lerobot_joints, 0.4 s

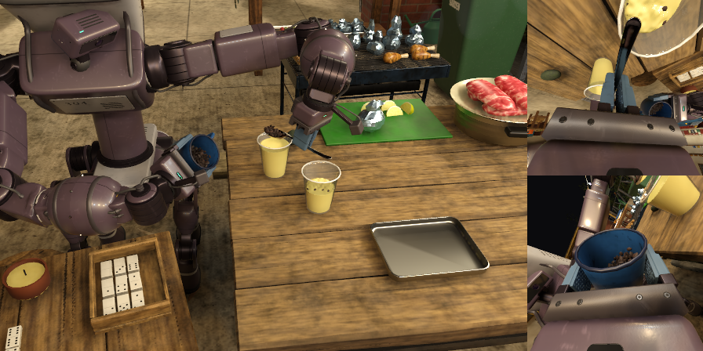R joints 116 15 -60 70 -24 68 -30, 586 286 116, -80 58 12, 26 53 -80, 77. L joints -28 94 83 101 115 -99 59, 583 531 135, -11 -25 -96, 71 -70 10, 8. Torso joints 20. Camera 1495 347 684, -82 8 -57, 11 99 -1
{"right_j1.pos": 116.2, "right_j2.pos": 14.6, "right_j3.pos": -59.9, "right_j4.pos": 70.0, "right_j5.pos": -24.0, "right_j6.pos": 68.3, "right_j7.pos": -29.7, "right_grip.pos": 82, "left_j1.pos": -28.1, "left_j2.pos": 93.6, "left_j3.pos": 83.2, "left_j4.pos": 101.3, "left_j5.pos": 115.4, "left_j6.pos": -99.4, "left_j7.pos": 58.7, "left_grip.pos": 8, "t1.pos": 20.0}

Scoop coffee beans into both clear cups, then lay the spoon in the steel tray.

{"right_j1.pos": 116.2, "right_j2.pos": 14.5, "right_j3.pos": -59.9, "right_j4.pos": 70.0, "right_j5.pos": -24.0, "right_j6.pos": 68.3, "right_j7.pos": -29.7, "right_grip.pos": 71, "left_j1.pos": -28.1, "left_j2.pos": 93.7, "left_j3.pos": 83.2, "left_j4.pos": 101.2, "left_j5.pos": 115.4, "left_j6.pos": -99.4, "left_j7.pos": 58.8, "left_grip.pos": 0, "t1.pos": 20.1}
